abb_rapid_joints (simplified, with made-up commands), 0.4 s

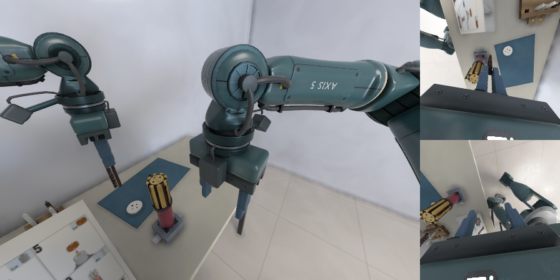R joints 117 29 -83 122 -59 94 141, 287 -63 304, 0 1 -100, -71 -70 0, 64. L joints 132 41 -110 102 -59 93 -7, 419 184 327, 0 1 -100, 89 47 1, 10. Torso joints 316. Base. Head -9 29. Camera 119 -14 530, 86 -13 -49, -15 -99 0
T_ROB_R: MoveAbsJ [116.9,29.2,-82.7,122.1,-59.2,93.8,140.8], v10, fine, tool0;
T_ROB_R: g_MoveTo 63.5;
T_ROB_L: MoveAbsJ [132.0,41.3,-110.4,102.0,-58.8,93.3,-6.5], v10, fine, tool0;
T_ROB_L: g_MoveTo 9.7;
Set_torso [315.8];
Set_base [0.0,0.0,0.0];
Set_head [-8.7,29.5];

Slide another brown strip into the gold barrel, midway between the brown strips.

T_ROB_R: MoveAbsJ [116.8,29.2,-82.7,122.1,-59.3,93.7,140.9], v10, fine, tool0;
T_ROB_L: MoveAbsJ [132.6,27.2,-109.7,95.2,-52.9,89.8,14.6], v300, fine, tool0;
T_ROB_L: g_MoveTo 0.0;
Set_base [0.2,0.0,0.0];
